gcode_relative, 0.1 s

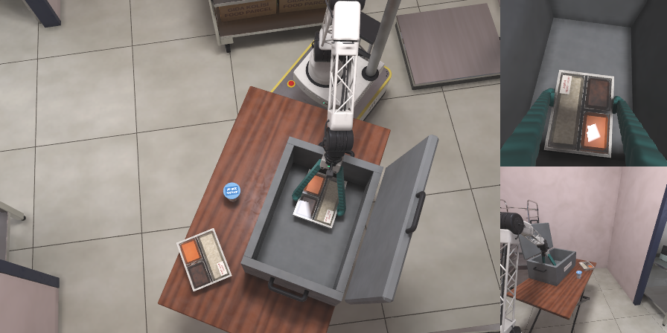R 746 418 830, 33 10 -94, 30 -95 0, 170. Camera 1314 634 2920, -24 -25 -94, -61 79 -5

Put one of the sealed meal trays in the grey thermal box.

G91 G1 X-0.5 Y-0.4 Z-2.4 A0.0 B0.0 C0.0 S152.0
